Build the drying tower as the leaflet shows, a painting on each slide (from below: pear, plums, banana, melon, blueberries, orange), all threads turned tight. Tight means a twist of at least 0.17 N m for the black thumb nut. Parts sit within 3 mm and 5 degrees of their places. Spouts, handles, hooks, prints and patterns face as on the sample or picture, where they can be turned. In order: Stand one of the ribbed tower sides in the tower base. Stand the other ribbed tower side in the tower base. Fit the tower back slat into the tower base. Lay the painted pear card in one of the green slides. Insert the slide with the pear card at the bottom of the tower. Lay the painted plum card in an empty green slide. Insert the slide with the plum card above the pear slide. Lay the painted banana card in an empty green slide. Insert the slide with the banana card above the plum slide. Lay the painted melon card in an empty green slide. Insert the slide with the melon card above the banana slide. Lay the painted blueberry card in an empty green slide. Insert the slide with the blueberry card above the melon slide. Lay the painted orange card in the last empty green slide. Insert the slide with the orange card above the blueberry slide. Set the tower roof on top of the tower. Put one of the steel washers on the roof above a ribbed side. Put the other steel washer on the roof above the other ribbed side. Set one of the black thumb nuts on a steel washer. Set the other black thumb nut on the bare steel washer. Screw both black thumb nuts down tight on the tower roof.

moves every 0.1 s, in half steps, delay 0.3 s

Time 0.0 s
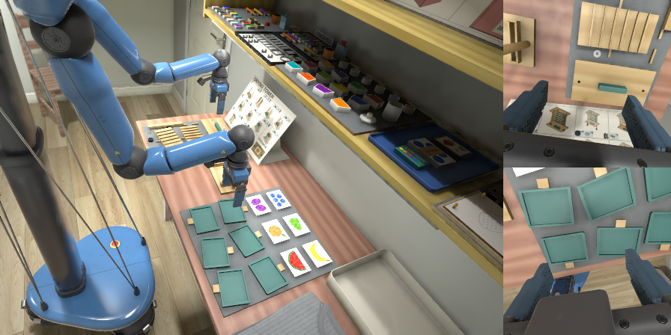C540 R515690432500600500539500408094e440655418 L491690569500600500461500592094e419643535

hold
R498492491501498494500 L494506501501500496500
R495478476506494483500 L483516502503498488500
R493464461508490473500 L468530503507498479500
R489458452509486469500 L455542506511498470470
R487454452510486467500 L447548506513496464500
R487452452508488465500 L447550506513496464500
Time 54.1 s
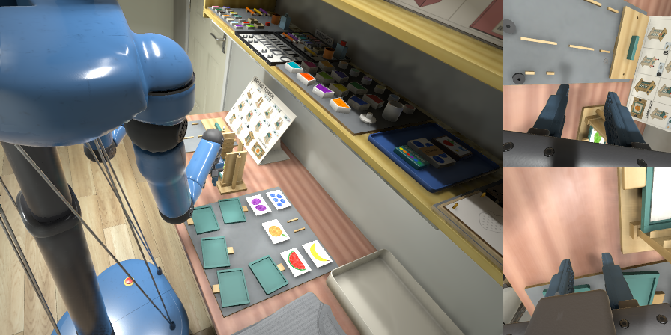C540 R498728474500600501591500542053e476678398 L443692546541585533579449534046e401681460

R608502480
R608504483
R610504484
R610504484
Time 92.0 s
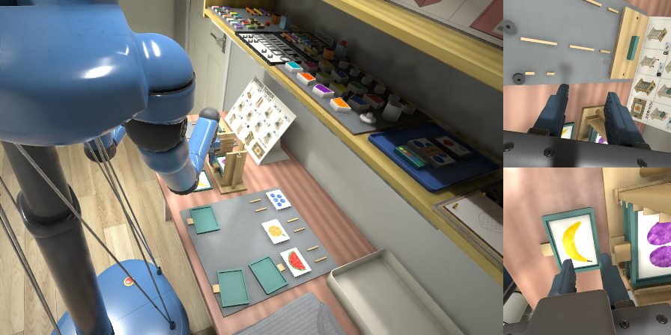C540 R495719503500600500592500540033e478667424 L443692546541585533579449534046e401681460

R508500502
hold
hold
hold
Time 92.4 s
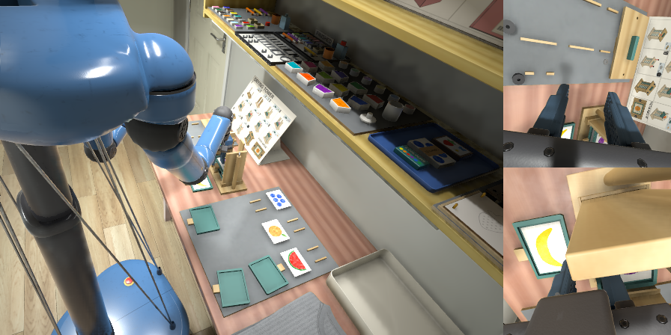C540 R500720505500600500592500540033e481664428 L443692546541585533579449534046e401681460

hold
hold
R500502500
R500508500
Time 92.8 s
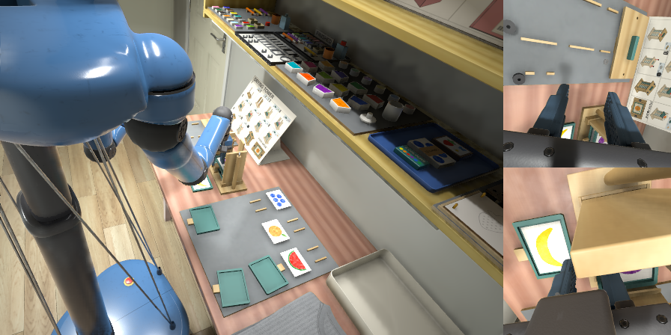C540 R500720505500600500592500540033e481664428 L443692546541585533579449534046e401681459

R500512500
R500514500
R500512500
R500508500
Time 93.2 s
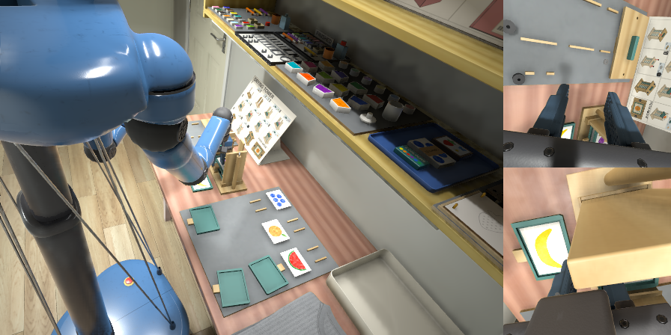C540 R500721505500600500592500540033e481664428 L443692546541585533579449534046e401681460

hold
hold
R498498499500500500489
hold
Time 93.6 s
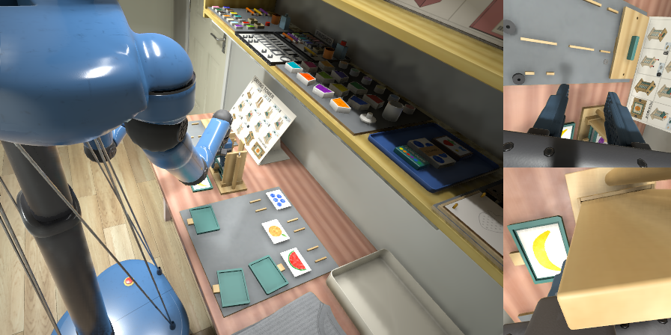C540 R500723506500600500592500540033e481664428 L443692546541585533579449534046e401681460

hold
hold
hold
hold
hold
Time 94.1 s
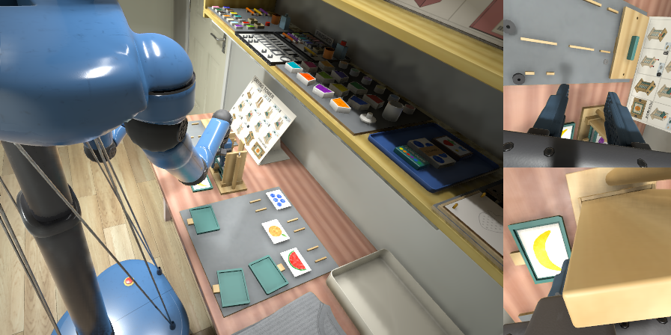C540 R500723505500600500592500540026e481664428 L443692546541585533579449534046e401681460

hold
hold
R498498499500502500510
R497498498500502500507
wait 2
R500498500
R500488500
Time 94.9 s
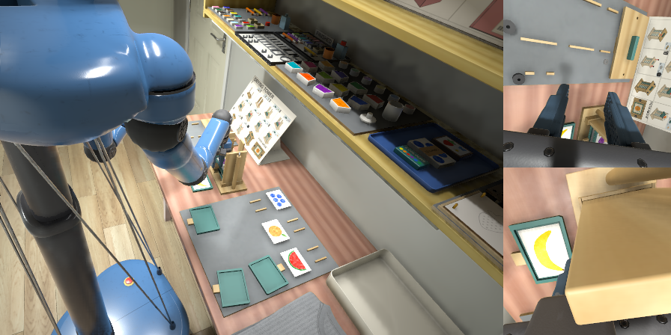C540 R499723505500600500592500539036e481665427 L443692546541585533579449534046e401681460

R500478500
R500484500
hold
hold
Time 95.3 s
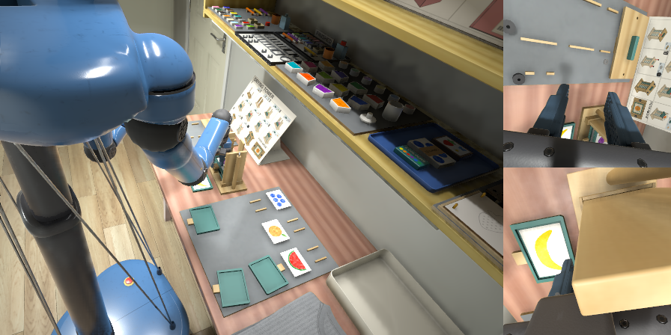C540 R499721505500600500592500539033e481665427 L443692546541585533579449534046e401681460

R503474502
R507446504
R509420505
R515404506
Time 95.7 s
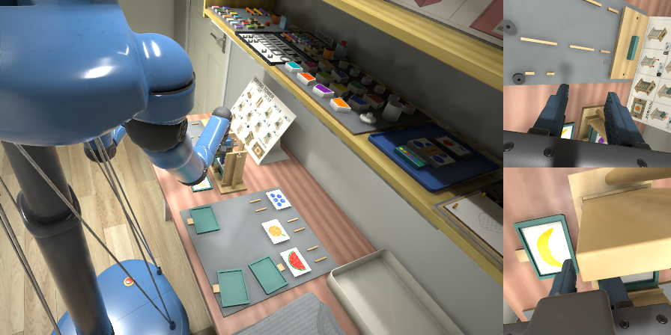C540 R500718505500600500592500539033e481664428 L443692546541585533579449534046e401681460

R532408513
R552422522499498502500
R572444531
R583466535500500500500
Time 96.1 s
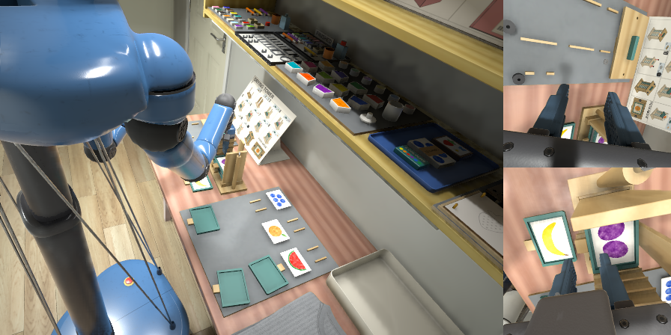C540 R504699507500600500592499539033e484660432 L443692546541585533579449534046e401681460

R567486528
R540498515
R517502507
hold
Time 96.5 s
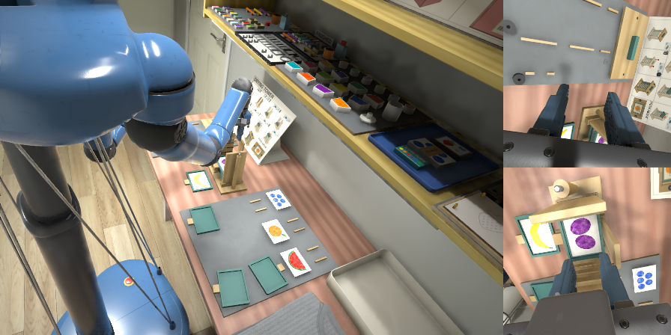C540 R520690514500600500592501540033e493649441 L443692546541585533579449534046e401681459

R498500499
hold
R500504500
R498520499
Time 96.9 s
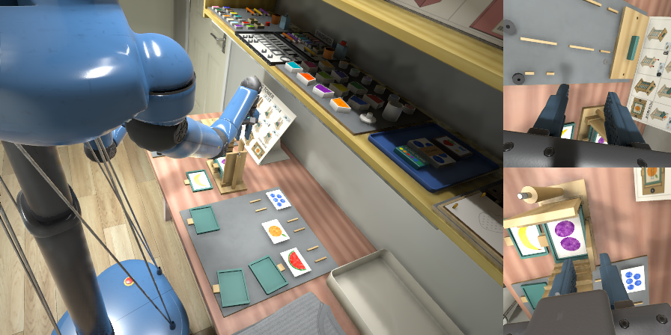C540 R522691515500600500592500540033e494648442 L443692546541585533579449534046e401681460

R497536498
R493526496
R490508497
R490500497
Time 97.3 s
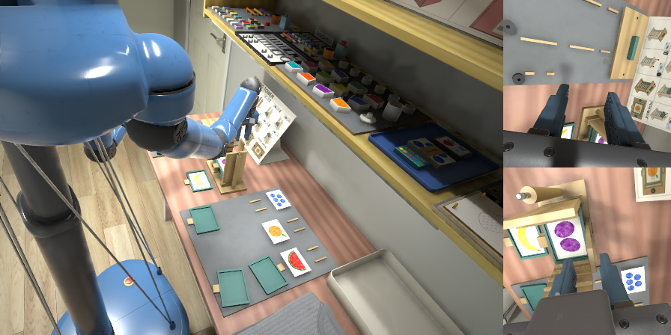C540 R522694515500600500592500540033e494649441 L443692546541585533579449534046e401681460

R491498495
R498494499
R505490503
R508478502
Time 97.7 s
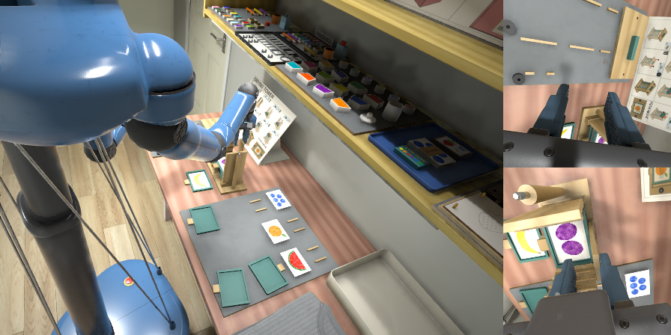C540 R520696514500600500592500540033e492651440 L443692546541585533579449534046e401681460

R504470500
R500478500
hold
R500498500
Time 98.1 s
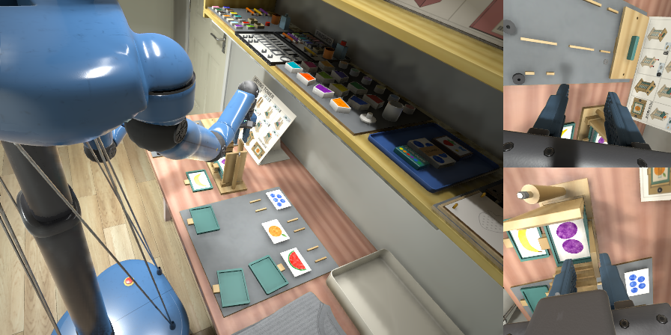C540 R521692515500600500592500540033e493649441 L443692546541585533579449534046e401681460

hold
hold
hold
hold
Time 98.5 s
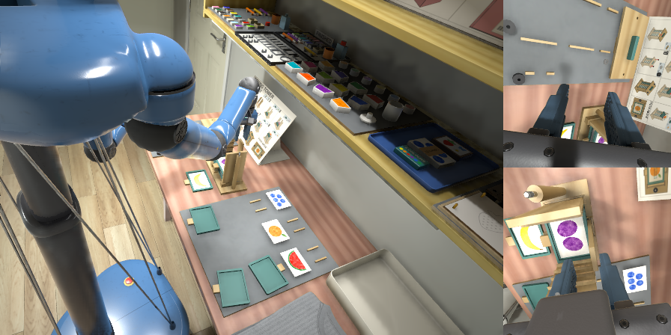C540 R521691515500600500592500540033e493649441 L443692546541585533579449534046e401681460

R462486490505504498500
R425476483512508500500
R412494478514508499500
R412518476516510500500
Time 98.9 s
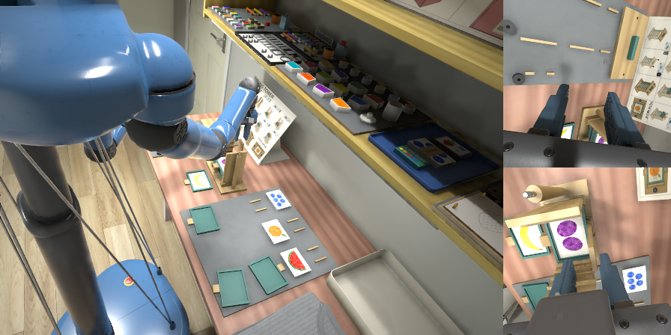C540 R518690514500600502592499538033e491651440 L443692546541585533579449534046e401681460

R420548478516510500500
R431570480516510500500
R443584479514510499500
R453592481513510501500
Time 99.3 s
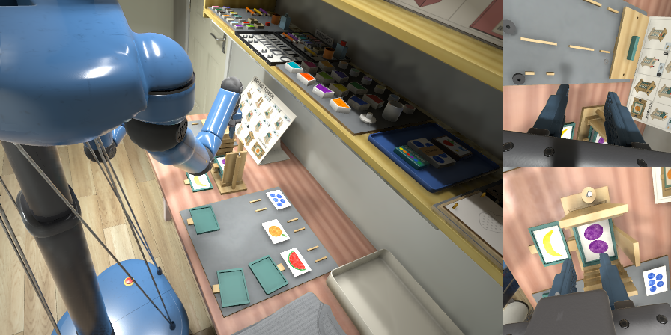C540 R499693509502599514595494531033e481664429 L443692546541585533579449534046e401681460

R465596480513508501500
R474598481512506500500
R482588483510506499500
R487572486509506500500
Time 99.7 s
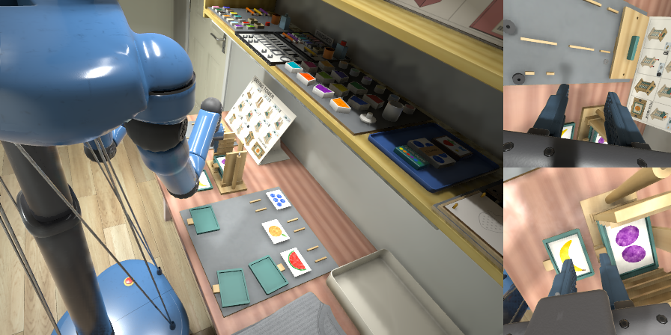C540 R488713505503597524597491523033e475673413 L443692546541585533579449534046e401681460

R493540492
R497514496
R500500500
hold
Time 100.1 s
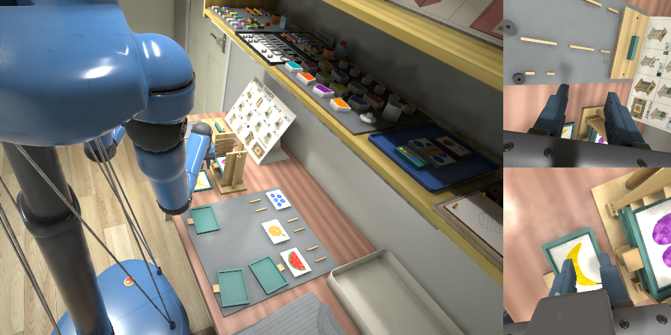C540 R485728502505595529598490519033e473677405 L443692546541585533579449534046e401681460

hold
hold
B497502497
B489507489
R498498499501500498500 B479514479
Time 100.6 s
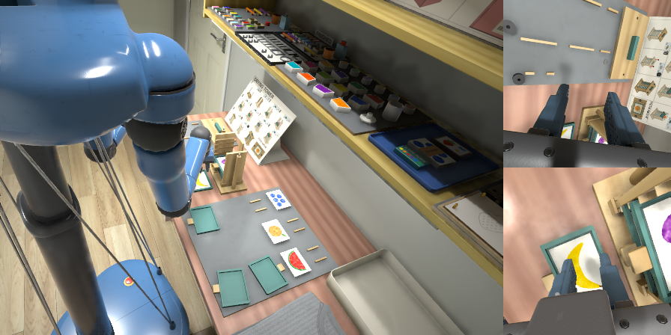C540 R485729502504595530598489519033e473677405 L443692546541585533579449534046e401681460

B472519472
B470520471
B475517475
B485511484
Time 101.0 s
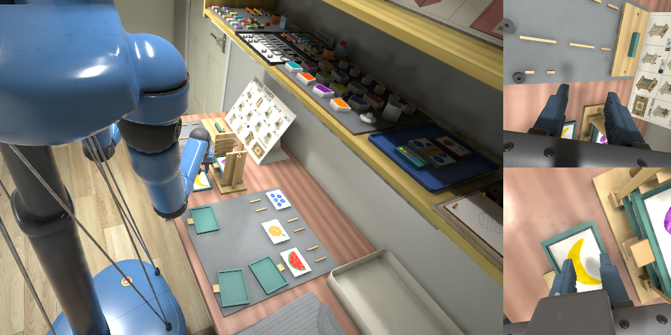C540 R482729497506595530599489513033e463677401 L442692544542585531581449529046e395681460

hold
hold
hold
hold
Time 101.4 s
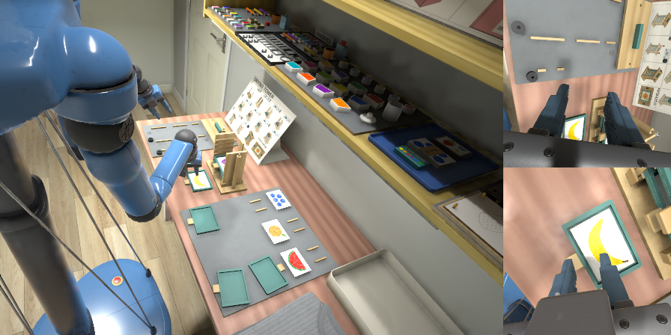C540 R475728493509595530599488508033e453677398 L437691542545585529582448525046e388681460

hold
hold
hold
hold
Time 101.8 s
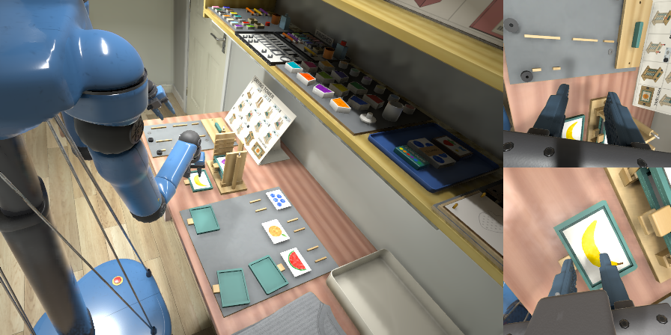C540 R478729493508595529599489508033e454677398 L441692542544585529582449525046e389681460

hold
hold
R479520493504502500500
R462536488509506499500
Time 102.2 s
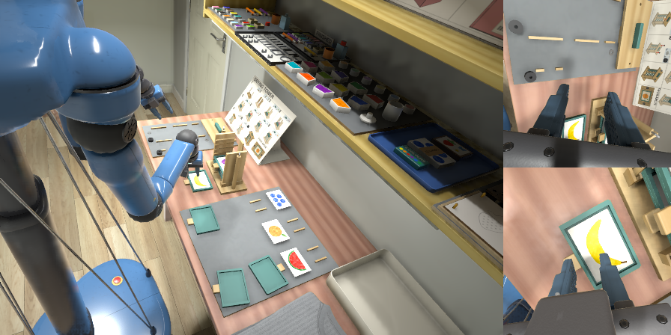C540 R477729493508595529599489508033e454677398 L440692542544585529582449525046e389681460

R472526490
R490506498
hold
hold
